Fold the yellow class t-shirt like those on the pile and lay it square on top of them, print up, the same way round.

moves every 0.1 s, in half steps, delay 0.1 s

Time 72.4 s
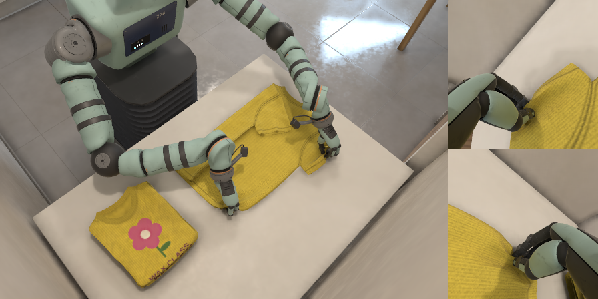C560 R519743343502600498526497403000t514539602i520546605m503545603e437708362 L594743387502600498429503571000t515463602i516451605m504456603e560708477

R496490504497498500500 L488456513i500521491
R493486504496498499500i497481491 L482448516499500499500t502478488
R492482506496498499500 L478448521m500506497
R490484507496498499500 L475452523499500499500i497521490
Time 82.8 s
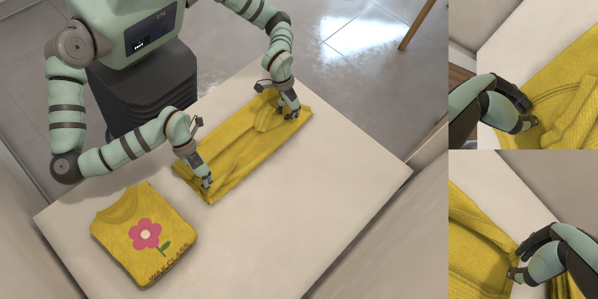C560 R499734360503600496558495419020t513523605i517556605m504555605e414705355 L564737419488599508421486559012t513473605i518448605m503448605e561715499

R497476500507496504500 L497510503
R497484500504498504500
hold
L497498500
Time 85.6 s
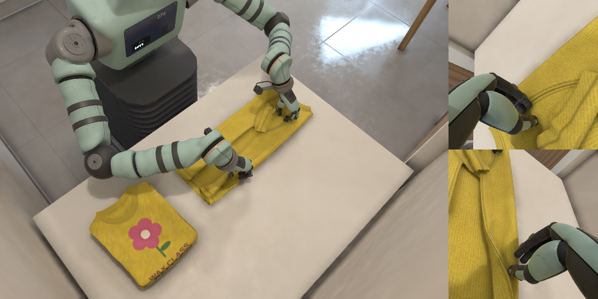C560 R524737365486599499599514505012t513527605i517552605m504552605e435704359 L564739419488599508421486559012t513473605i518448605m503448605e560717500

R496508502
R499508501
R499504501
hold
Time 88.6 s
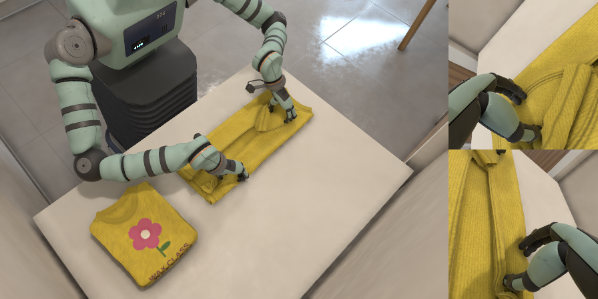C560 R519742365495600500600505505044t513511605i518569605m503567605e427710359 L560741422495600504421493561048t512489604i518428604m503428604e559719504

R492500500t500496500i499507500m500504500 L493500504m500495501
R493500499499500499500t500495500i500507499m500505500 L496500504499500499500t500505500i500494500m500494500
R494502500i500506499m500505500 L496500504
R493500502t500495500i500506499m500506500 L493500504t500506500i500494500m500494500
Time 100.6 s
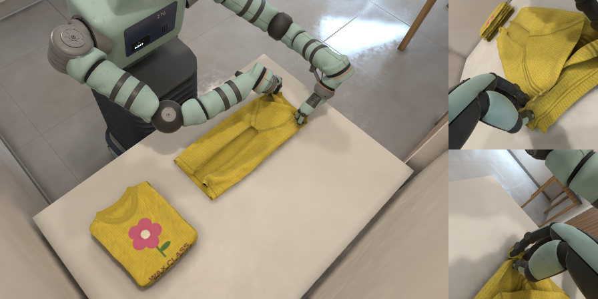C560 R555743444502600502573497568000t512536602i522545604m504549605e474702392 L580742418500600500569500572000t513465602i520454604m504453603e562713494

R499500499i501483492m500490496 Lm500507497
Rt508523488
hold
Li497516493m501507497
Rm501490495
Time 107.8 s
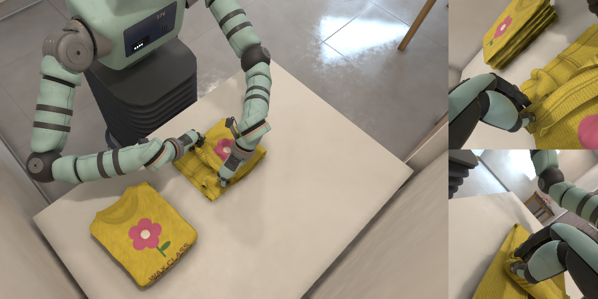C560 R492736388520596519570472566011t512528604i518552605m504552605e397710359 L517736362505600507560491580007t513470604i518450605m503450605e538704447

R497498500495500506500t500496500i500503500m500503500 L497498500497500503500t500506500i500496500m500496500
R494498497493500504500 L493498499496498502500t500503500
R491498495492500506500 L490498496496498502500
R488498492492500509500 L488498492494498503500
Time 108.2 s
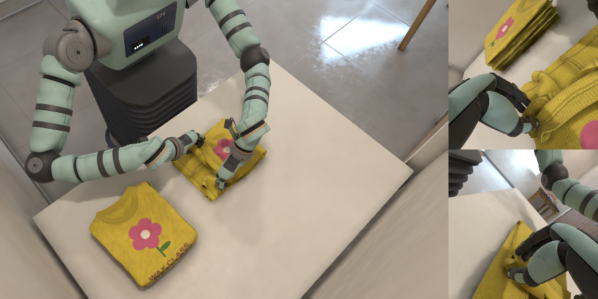C560 R491736387516598515571478567020t513523605i518556605m504555605e397708358 L515736361504600505559494580018t513476605i518445605m503445605e537704447

R487498491492500509500 L487498491
R487498491492500509500 L485498489497498503500
R485496489492500509500 L485498489496498504500
R487496491492500509500 L488496492494498503500
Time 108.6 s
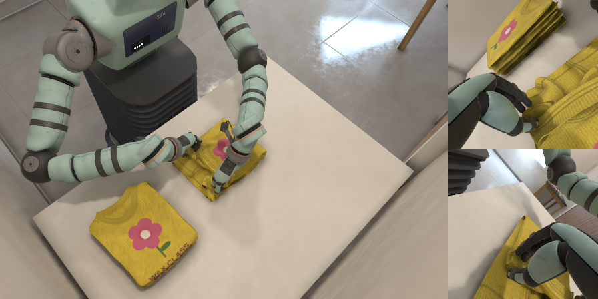C560 R488737384510599509572487568020t513523605i518556605m504555605e397704356 L512737358501600503558497581018t513476605i518445605m503445605e535705446

R491496495492500509500t500501500 L490496496496498502500t500499500i500501500m500501500
R496494499493500507500i500499500m500499500 L491492497
R497488500496500504500t500502500i500498500m500498500 L496488499499502501500t500498500m501500500
R497482500496500504500t500505499 L497480500t500499500i500501500m500501500
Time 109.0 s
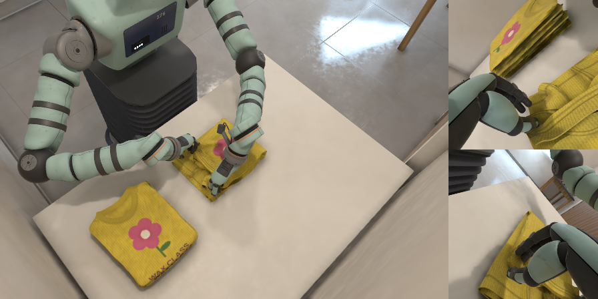C560 R486736382504600504573494568019t513523605i518555605m504555605e397701355 L510736356500600500558500582017t513475605i518446605m503446605e534705445

R499476501496500504500t500502500m500498500 L497474500500502500500t500498500m501500500
R499470501496500504500t500503499i500498499 L499470501500504500500t500499500i500501500m500502500
R499470501496500504500t501508498i500495499m500497499 L499470504
R500480503497500503500t500501500i500499500m500499500 L499480504
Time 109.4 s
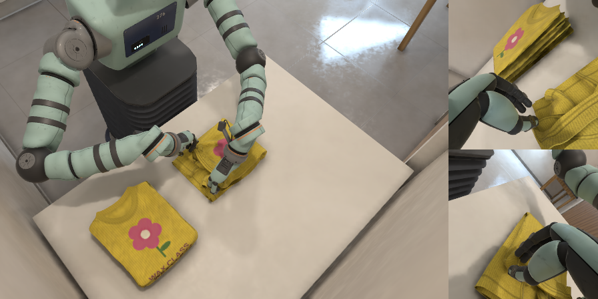C560 R485731382501600501573499568014t513527604i518553605m504553605e398696353 L510731355499600500560500580014t513474605i518447605m504447605e534702444

Rt500504499i500498500m500498499 L500490503
Rt499496501i500502501m500501500 L500496503
hold
hold
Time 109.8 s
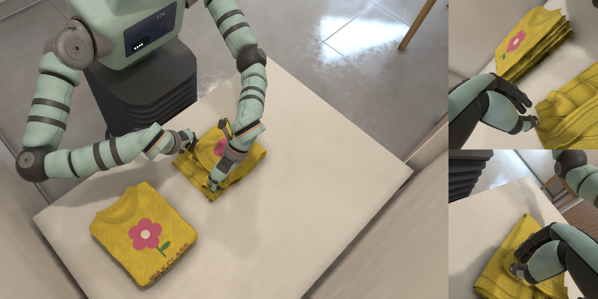C560 R485730382500600500573500568010t513529604i518552605m504552605e399695352 L510730355499600500560500580014t513474605i518447605m504448605e534701444

hold
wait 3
R519492515497500503500 L515492519496504502500i500501500
R535488527495500506500m500501500 L529488533492508503500
R541490533492500506500t501504499i500497499m500499500 L535490538493508504500
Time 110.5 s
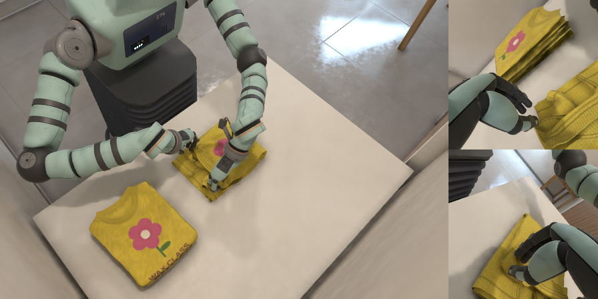C560 R487729383499600500573501568014t512526604i518553605m504553605e401695352 L511729357499600499561501579014t513474605i518447605m504448605e536702445

R538492530492500506500t500501500i500499500 L532494536493506504500
R533496526495500506500t500503499i500497499m500499500 L529498533493506504500
R532500524496502504500t501507498i500495498m500498499 L528500532496506504500
R532504524496502504500t501510497i500493498m500497499 L525504529496506504500
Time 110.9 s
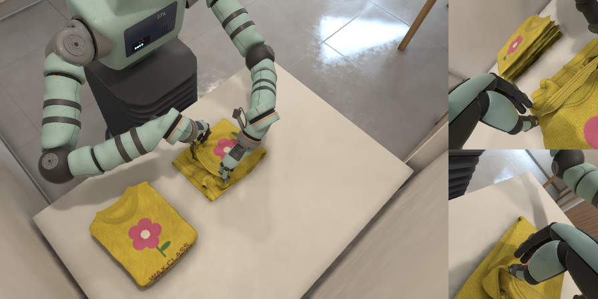C560 R495728388494600494573508568011t513528604i518551605m504552605e414694351 L518729364496600493565508576013t513474605i518448605m504448605e542707453

R532508522496500504500t501508498i500495499 L525508526496504504500
R525508518494500503500t500504499 L521508522496504504500e503518517
R516508512496500502500t499491503i500506502m500502501 L513508518496504504500e498516511
R506508508499500501500 L505510510e496510504
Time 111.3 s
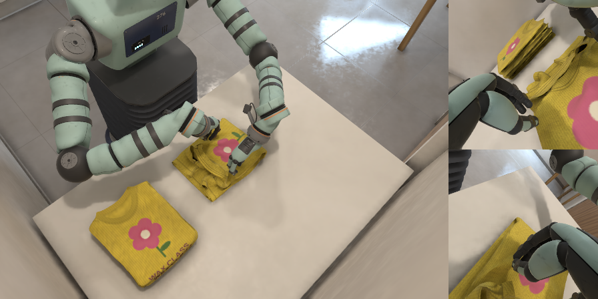C560 R502730392491599491573513567000t514536602i518546604m504549604e424694352 L524730369492599490567513573013t513474605i518448605m504448605e545711458

R500508503 L500510503e496506499
R497510500 L499510501
R499512501 L499510501
R500512503 L499510501
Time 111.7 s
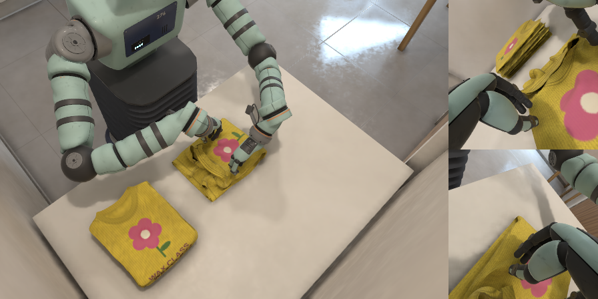C560 R503733393490599490573514567011t513527605i518551605m504551605e425695353 L524733370491599489568514572013t513474605i518448605m504448605e545713460

R500510503 L500510503
R499504501 L500506503
hold
hold
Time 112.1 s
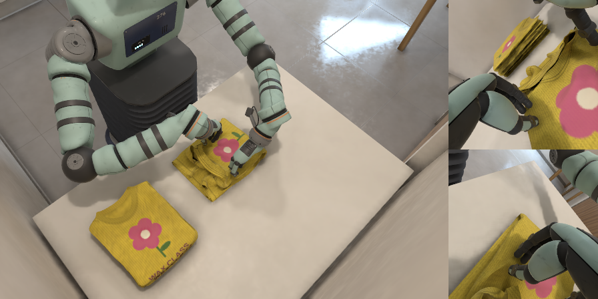C560 R503736393490599491573514567012t513527605i518551605m504551605e425697353 L525736370491599489568514572013t513474605i518448605m504448605e544714460

hold
R500502503 L497500503
R500506503 L497506503
R499506501 L499512501
R499504501 L500510503
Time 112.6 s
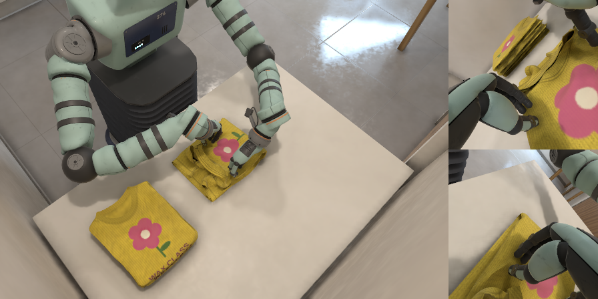C560 R503737393490599491573514567012t513527605i518551605m504551605e425698354 L524737370491599489568514572013t513474605i518448605m504448605e544715460

R500502503
R500498503 L500494503
R500494503 L500494503t500499500
L499498501
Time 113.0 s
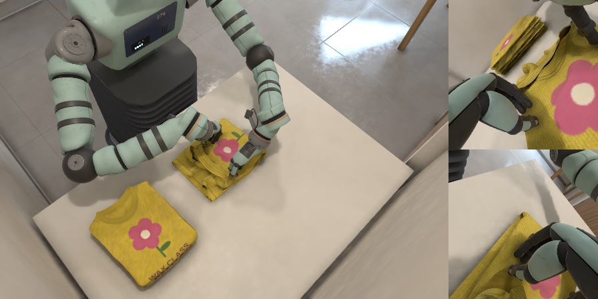C560 R503738393490599491572514567012t513527605i518551605m504551605e424698354 L524738370491599489568514572013t513474605i518448605m504448605e543715460

R499498501 L499500501
hold
hold
hold
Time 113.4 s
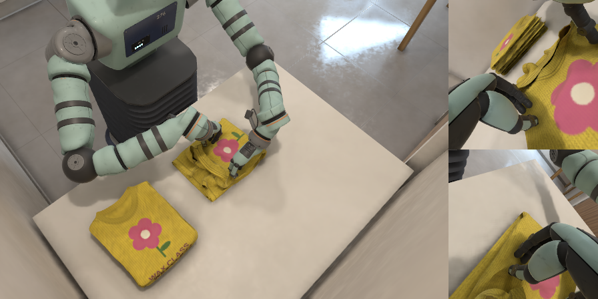C560 R503738393490599491573514567012t513527605i518551605m504551605e424698354 L524739370491599489568514572012t513473605i518448605m504448605e543715460

R499498501t500498500i500503500m500503500 L499498501t500503499i500498500m500498500
R496498499501500499500 L497498500503502500500
R494496497t500495500i500505500m500505500 L496498499t500506499i500496500m500496500
R494496497501500499500 L494498497501500499500t500506500
R494498497503500497500t500495500i500504500m500504500 L494496497503500497500t500508500i500495500m500495500
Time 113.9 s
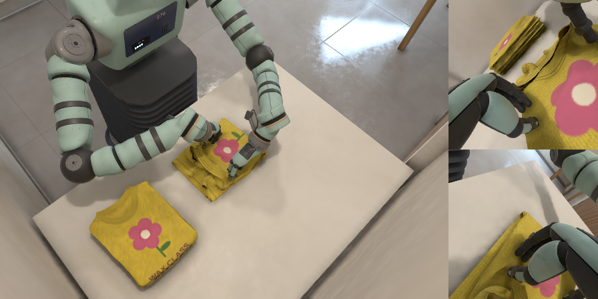C560 R502737392491599491573513568019t512524605i518555605m504555605e423698354 L524739369491599491568513572019t513477604i518446605m504445605e543715459

R494498497i500503500m500503500 L494496497t500507500
R494498497501500499500t500496500i500504500m500504500 L494498497t500508500i500493500m500495500
R496498499501500499500t500496500i500504500m500504500 L496500499501500499500t500506500i500494500
R496498499501500499500t500496500i500504500m500504500 L496500499t500507500i500491500m500495500
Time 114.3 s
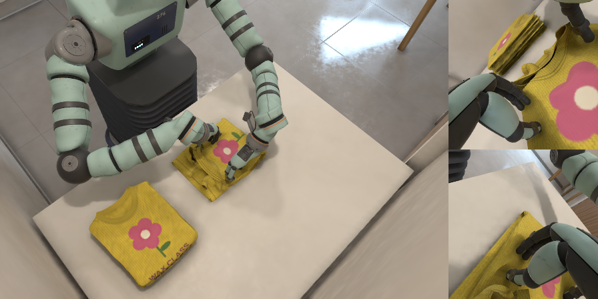C560 R501738392492599493573510568027t512520605i518559605m504559605e421699353 L523739368492599492568511572030t513484604i518441605m504440605e542714458

R496498499t500496500i500504500m500504500 L494500497t500506500i500492500
R494498497501500499500t500496500i500504500m500504500 L494498497t500508500i500490500m500495500
R494498497t500495500i500504500m500504500 L496498499501500499500
R496498499501500499500i500503500m500504500 L496498499t500508500i500492499m500495500
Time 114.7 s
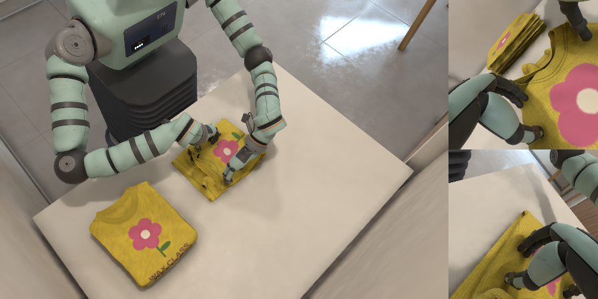C560 R500738391493600494573509568037t512515605i518564605m504564605e419700353 L522739367493600493569510572043t512490604i518432605m504435605e542713457

R496498499t501495500i500504500m500504500 L494500497m500495500
R494498497501500499500i500504500m500504500 L494500497501498499500t500507500i499493499m500493500
R494498497t500495500i500505500m500505500 L496500499i500498500
R496498499501500499500t500496500 L496500499t501507500i500499501m500495500
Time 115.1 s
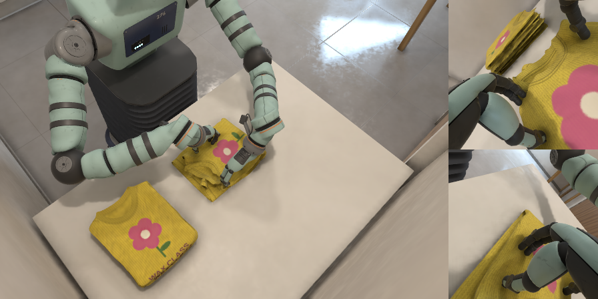C560 R499738390494600495573507568046t513510605i518569605m503569605e417700353 L521740366494600494568508573056t512496604i517425604m504429605e541713455

R496498499t500495500i500505500m500505500 L496500499i500502501
R496498499501500499500t500496500 L497500497t501507500i500499501m500496500
R496498499t500495500i500505500m500505500 L499498499501500499500t501505500
R496500499t500495500i500504500m500504500 L497500500t501506500i500496500m500495500
